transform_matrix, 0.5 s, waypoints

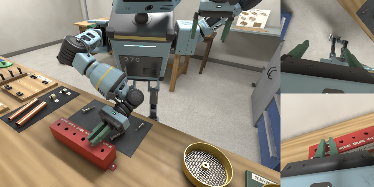R 667 -112 90, 79 -56 -25, -58 -82 0, 14. L 323 287 352, 0 0 -100, 0 -100 0, 110. Base. Camera 968 60 504, -81 -5 -58, -8 100 2
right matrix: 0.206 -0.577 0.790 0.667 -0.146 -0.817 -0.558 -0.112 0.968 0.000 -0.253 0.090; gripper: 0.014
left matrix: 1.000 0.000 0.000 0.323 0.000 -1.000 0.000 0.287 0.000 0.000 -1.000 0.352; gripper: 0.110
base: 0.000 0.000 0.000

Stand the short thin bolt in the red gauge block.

right matrix: 0.207 -0.576 0.791 0.667 -0.146 -0.817 -0.558 -0.113 0.967 0.000 -0.253 0.079; gripper: 0.000
